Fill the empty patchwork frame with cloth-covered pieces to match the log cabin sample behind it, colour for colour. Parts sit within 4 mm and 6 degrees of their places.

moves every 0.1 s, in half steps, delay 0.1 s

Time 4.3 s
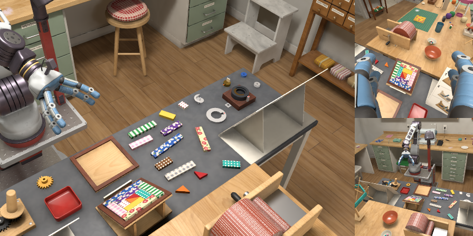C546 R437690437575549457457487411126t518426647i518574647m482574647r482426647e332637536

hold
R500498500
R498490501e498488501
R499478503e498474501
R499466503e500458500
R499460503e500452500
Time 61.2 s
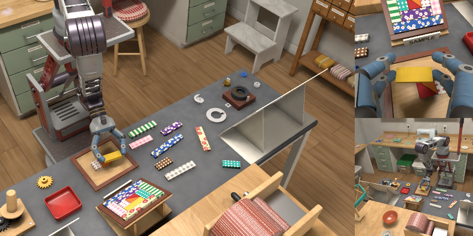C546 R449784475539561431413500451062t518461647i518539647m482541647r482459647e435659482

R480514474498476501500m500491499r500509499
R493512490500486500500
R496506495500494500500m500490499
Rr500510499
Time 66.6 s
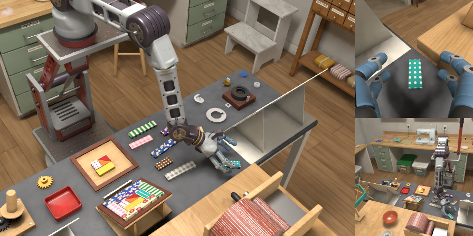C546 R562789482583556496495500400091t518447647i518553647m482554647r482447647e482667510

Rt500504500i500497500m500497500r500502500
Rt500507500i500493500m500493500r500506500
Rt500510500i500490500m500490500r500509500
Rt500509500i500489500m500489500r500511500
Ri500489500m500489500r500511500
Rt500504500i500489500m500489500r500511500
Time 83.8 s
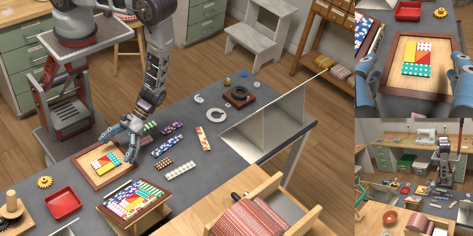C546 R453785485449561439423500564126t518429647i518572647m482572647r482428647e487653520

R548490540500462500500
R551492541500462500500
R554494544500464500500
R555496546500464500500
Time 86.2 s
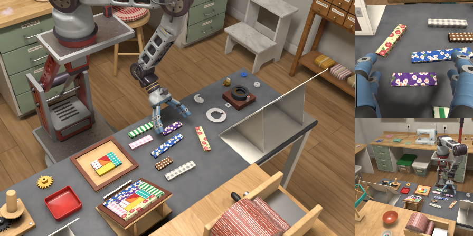C546 R506788524553560441425500434126t518428647i518572647m482572647r482428647e506662551

R498514501t500501500i500499500m500499500r500501500
R497526503t500505500i500496500m500495500r500505500
R498530505t500508500i500493500m500492500r500508500
R499524503498500501500t500510500i500491500m500490500r500510500
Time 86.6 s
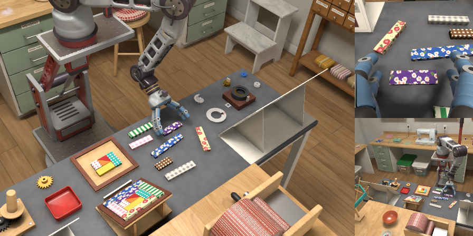C546 R505792525553561440425500434122t518432647i518569647m482568647r482432647e506665551

R498518501t500509499i500490499m500490499r500510499
R500508500t500507499i500490499m500491499r500509499
R502504499t500505500i500497500m500496500r500504500
Rt500504500i500497500r500501500
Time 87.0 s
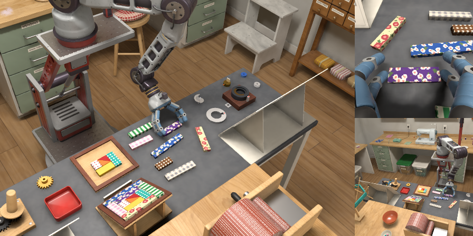C546 R505795525553560440425499434098t518443646i518557647m482557646r482443646e507670552

Rt500496501i500496501m500495501r500505501
R498496501t500499501i500490501m500489501r500511501
R495480498t500502501i500488501m500486501r500514501
R485466491i500491500
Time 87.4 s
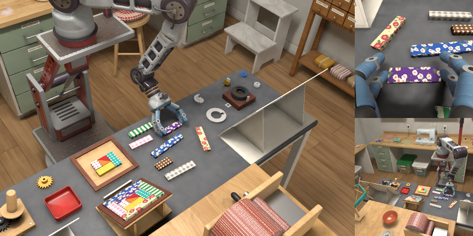C546 R505794525553560440425499434092t518443647i518550648m482556647r482444647e507669552

R461460476
R435464461
R417472451t500500499i500510499m500498500r500502500
R411480447
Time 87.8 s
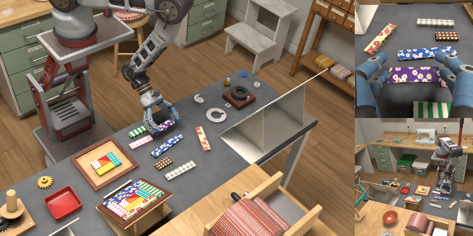C546 R495786519553560440425499434082t518446648i518544647m482555647r482445647e502664541

R409486446500502500500
R411490447m500497500r500504500
R411494447m500496500
R409496446
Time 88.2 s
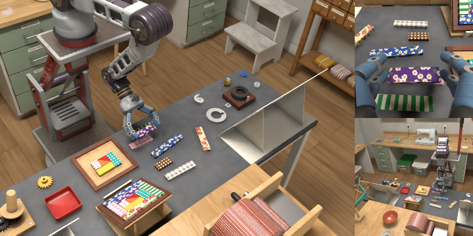C546 R476783508552561440424500435092t518446647i518554647m482556646r482444646e484666512

R409496446500500500500m500495500r500505500
R409498448
R409502448m500495500
R409504448500500500500m500494500r500506501
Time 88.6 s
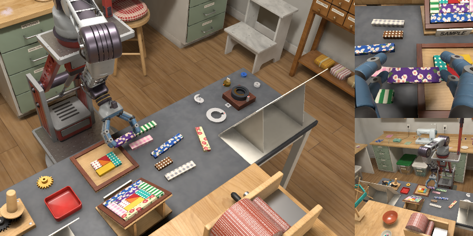C546 R457783496552561440424499435092t518446647i518554647m482556646r482444646e449667486

R412506449
R418510453m500494501
R441516465m500493501r500507501
R465520480
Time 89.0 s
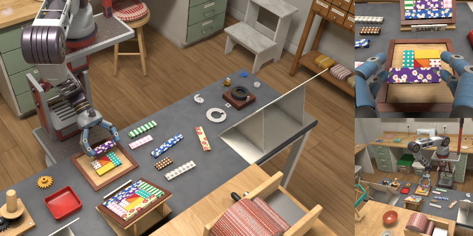C546 R439784486552560439424499435092t518446647i518554647m482556646r482444646e411665477

R485514491r500508501
Rm500492501
R502500499500502500500
Rr500508501
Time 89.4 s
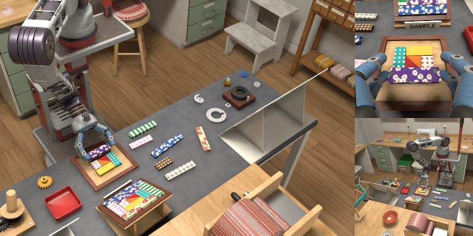C546 R436787484552560439424500435092t518446647i518554647m482556646r482444646e402666477

Rm500491501r500509501
hold
hold
R498508505502498499500m500490501r500510501
R495514509503494497500
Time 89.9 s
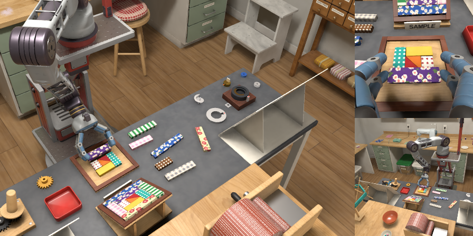C546 R436787484552560439424500435092t518446647i518554647m482556646r482444646e403666477

R495518504503496497500
R498520501r500511501
R502518499m500489502
R501514497
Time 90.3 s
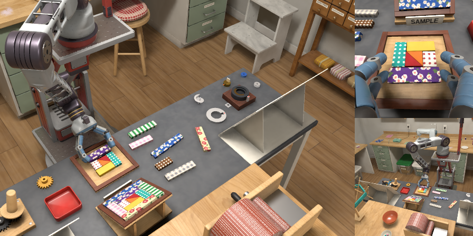C546 R436791485554561441425502434092t518446647i518554647m482556646r482445647e399669477

R503510497m500488501
R502506499r500511501
hold
Rr500512501
Rm500488500r500512500
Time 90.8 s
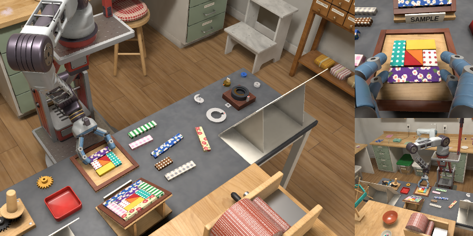C546 R436793485554561441425502434092t518446647i518554647m482555647r482445647e400672477

Rm500487500
Rt500497500i500503500m500490501r500510501
R502500499t500494500i500506500m500494502r500506502
R500498500t500491500i500509500m500499502r500501502
R500498500t500490500i500511500m500504502r500495502
R500498500t500490500i500510500m500508502r500491502
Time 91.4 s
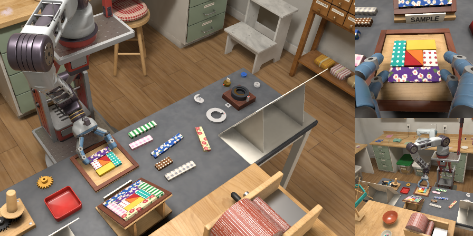C546 R436792485554561441425502434107t518438647i518561647m482557648r482444648e400671477

Rt500494500m500510500r500489500
R500494500m500508498r500492498
R503480501m500505498r500495498
R511466506
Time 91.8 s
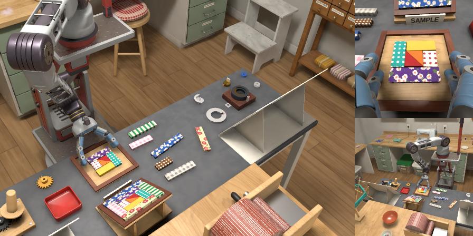C546 R436791485554561441425502434124t518430647i518570647m482567648r482433648e400671477

R536460517500504500500
R561462530498506501500
R581474541498506501500
R587488545498506501500
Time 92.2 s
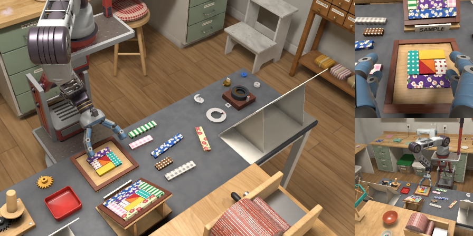C546 R445783490552561440424502436124t518430647i518570647m482569647r482431647e415665478

R590500546500506500500
R590506546498508501500
R585514544498508501500
R577520541498508501500
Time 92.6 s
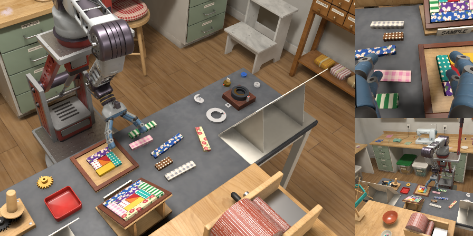C546 R464784499549561437421501439124t518430647i518570647m482569647r482430647e457667490

R553524527
R531524517500504500500
R511516504500504500500
R503506503
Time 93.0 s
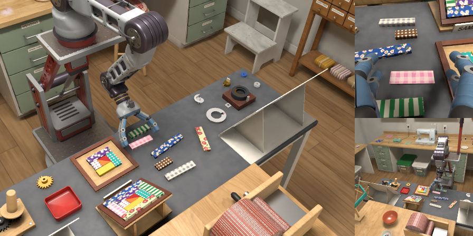C546 R474788504546560435418501442124t518430647i518570647m482569647r482430647e481671508

hold
hold
R503514501t500502500i500499500m500499500r500501500
R507526501t500506500i500495500m500496500r500504500
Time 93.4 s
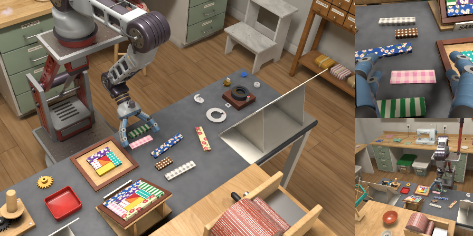C546 R474789504546560435418500443124t518430647i518570647m482569647r482430647e482672510

R504528500m500496500
R501522502i500496500m500496500r500504500
R500514500t500499500
Rt500504501i500492502m500492502r500508502
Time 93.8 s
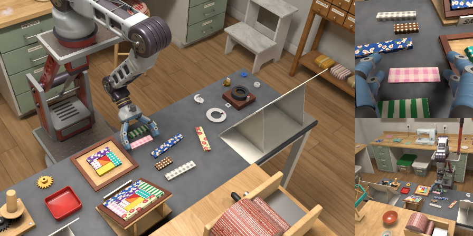C546 R475794505546560435418500443112t518436647i518564647m482564647r482435647e483677511

Rt500500499i500499500m500500499r500501500
Rt500501500i500498500m500498500r500502500
Ri500502499m500503499r500497499
R500500500498500501500t500503500i500498499m500498499r500501499
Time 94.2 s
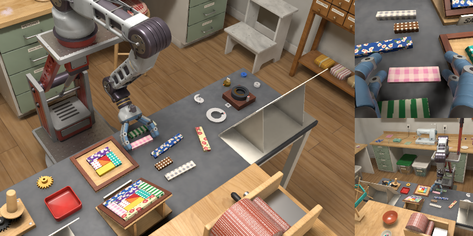C546 R475795505546560435418500443108t518437647i518561647m482561647r482439648e483677511

R500502500t500505499i500497499m500497499r500505499
Rt500505500i500496500m500496500r500503500
R500498500t500504500i500495500m500495500r500504500
R500498500m500495500r500504500
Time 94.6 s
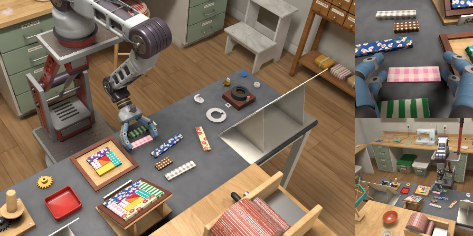C546 R475795505546560434418500443100t518442647i518558647m482558647r482442647e484678511

R500500500t500502500
Rt500502500m500500501r500499500
R500496500t500501501i500495501m500494501r500505501
R497482497500502500500t500504501i500489501m500488501r500511501
R493468494500508500500t500505501i500488501m500486501r500513501
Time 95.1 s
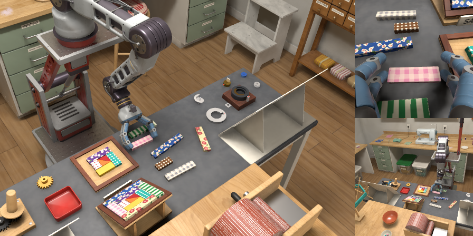C546 R475794505546560434418500443093t518445647i518554647m482556647r482443647e484677511

R483464486500520500500i500492500
R475468478500530500500t500498499i500508499m500499500r500502500
R464476472500536500500r500503500
R458480468500538500500
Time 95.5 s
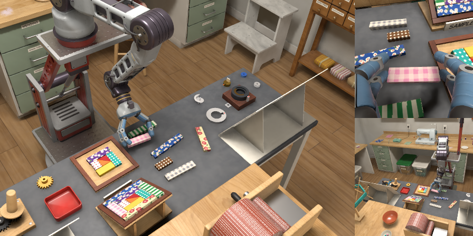C546 R471788501537560429411500454080t518449648i518545647m482555647r482443647e485670513

R455484463500540500500r500505500
R453488462500540500500m500497500
R452490460500538500500m500496500r500505500
R449492459500538500500
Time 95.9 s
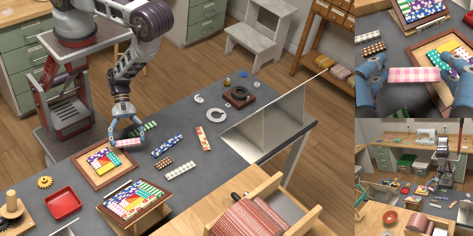C546 R461784494516560422402500481091t518446647i518553647m482557646r482444646e484663513

R448494457500538500500m500495500r500505500
R448496457500538500500m500494500
R449496459501540502500
R452498460501540502500m500494500r500506500
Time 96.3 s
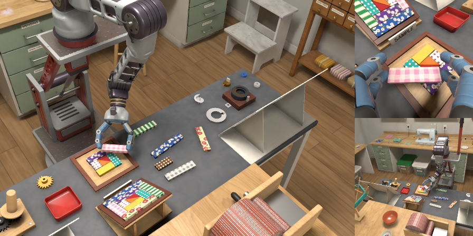C546 R449783484494560420400501508091t518446647i518553647m482556646r482445646e479658508

R452500460498538501500m500493501
R454500461498538501500
R458502464500538500500r500507501
R460504468500538500500m500492501
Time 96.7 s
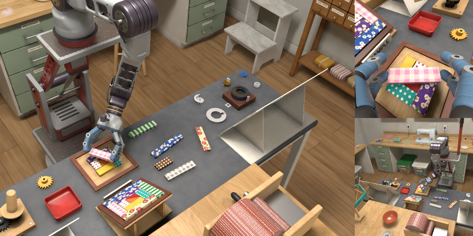C546 R438783476471560425407500536091t518446647i518553647m482556646r482444646e472654504

R463506470500538500500
R469506474500538500500m500492501r500508501
R475508478500538500500m500491501
R482512484500534500500r500509501
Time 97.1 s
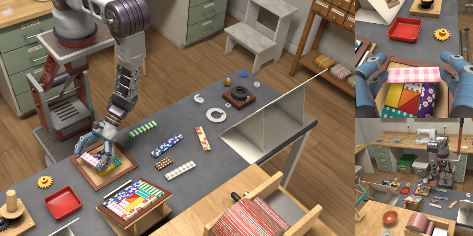C546 R430784470451560436421501561091t518446647i518553647m482556646r482444646e467653500

R492512491500526500500
R496510495502518499500m500491501
R499506498r500510501
Rm500490501
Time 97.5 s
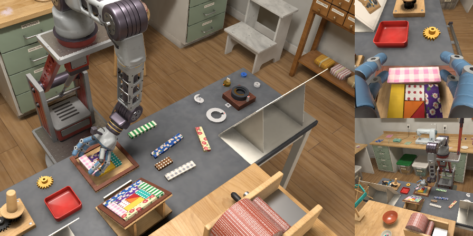C546 R427786468440560447435500576091t518446647i518553647m482555646r482444646e466654499

hold
Rr500510502
R498502501m500489501r500511502
R496508500
R494516496501502502500m500489501
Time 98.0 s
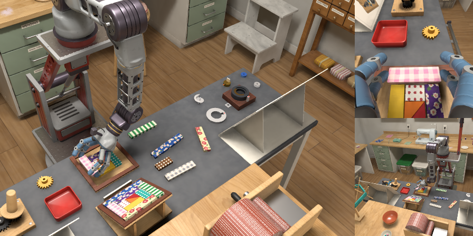C546 R427787468439560448435500576091t518446647i518553647m482555646r482444647e466654499

R497516497r500512501
R502514499m500488501r500512500
R503508503
R504504505r500512500
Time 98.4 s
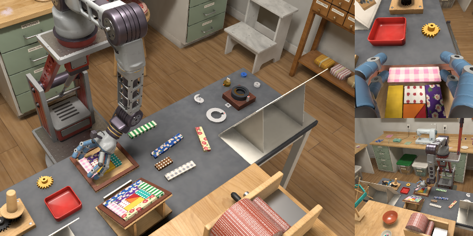C546 R426790467438560449436500577092t518446647i518553647m482556646r482445647e466658498

R503506503m500487501r500512500
R501510502
R499512498r500513500
R499512498m500486501
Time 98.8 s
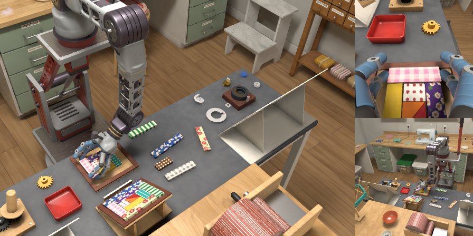C546 R427791468438560449436500577092t518446647i518553647m482556646r482445646e467659498

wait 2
Rm500485501
Rr500514501
Rt500498500i500503500m500487501r500512501
Rt500494500i500506500m500491502r500508502
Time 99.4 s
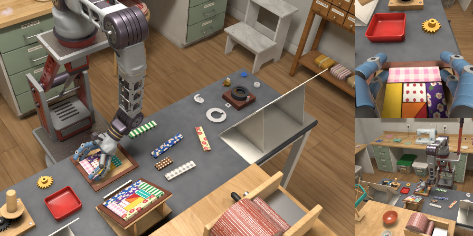C546 R427793468438560449436499577092t518446647i518553647m482555646r482445646e467661498

R500498500t500491500i500509500m500496503r500503503
Rt500490500i500511500m500501503r500498503
R500498500t500490500i500511500m500507502r500492502
Rt500491500i500511500m500513501r500487500
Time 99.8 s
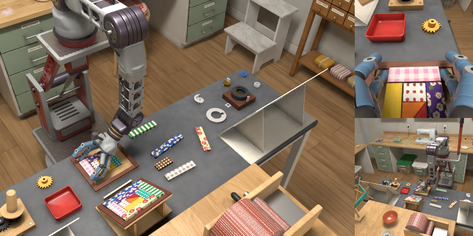C546 R427792468438560449436499577114t518435647i518565647m482557649r482442649e467660498

R500496500t500490498i500510498m500517496r500483496
R505482502500496500500t500490496i500510496m500517493r500484494
R511470506498492501500t500487494i500510494m500515492r500485492
R521472508498482501500t500489494i500511494m500513493r500488493
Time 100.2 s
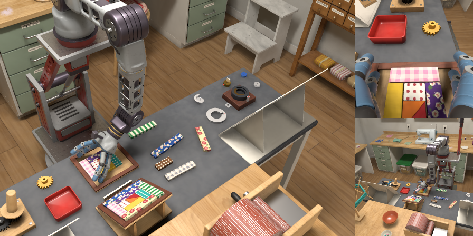C546 R427790468439560448434500575126t518422644i518578644m482576645r482423645e467659498

R530480513500470500500m500508495r500492495
R538484516500464500500t500498498
R544486520498464501500i500501499
R549488522498464501500
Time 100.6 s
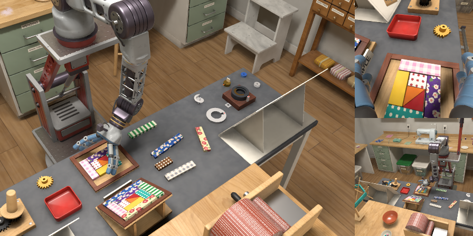C546 R435785471452559435420500560126t518413639i518587639m482586639r482414639e470654502

R552490523500462500500
R554494522500462500500
R556494523498462501500
R559496524498462501500
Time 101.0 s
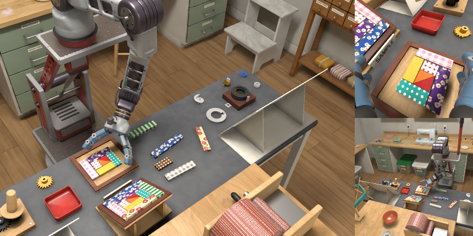C546 R446783475471559424406500535126t518413639i518586639m482587639r482413639e477654508

R560496526500462500500
R562496527499464498500
R564496526499464498500
R564498526500462500500
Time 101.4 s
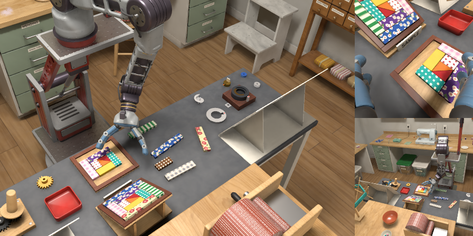C546 R460782481493558419400500508126t518413639i518586639m482587639r482413639e483655514

R564498527500462500500
R564498526498462501500
R566498526497462499500
R564500526499462498500
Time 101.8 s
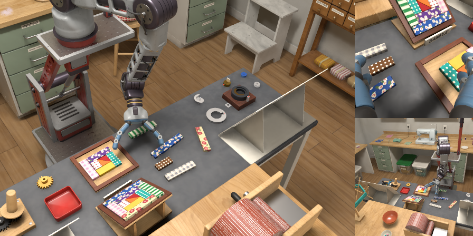C546 R475782487516558420402499481126t518413639i518586639m482587639r482413639e487655519

R565500528500462500500
R564500526500462500500
R566502526500462500500
R563502525500462500500
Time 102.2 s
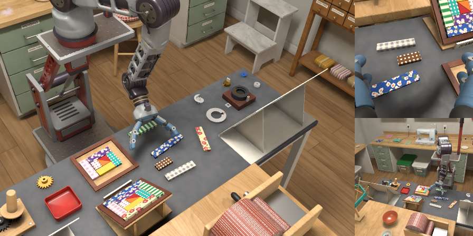C546 R489782493537558427411500454126t518413639i518586639m482587639r482413639e489656522

R563502525499462498500
R561500524499462498500
R561502524500462500500
R559502524500462500500
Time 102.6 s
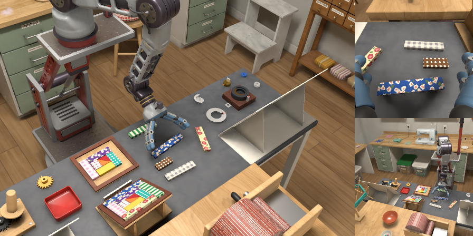C546 R504782499556557440427499432126t518413639i518587639m482587639r482413639e489656522

R558502523499462498500
R555504522502462499500
R555504520502462499500
R552504519500462500500
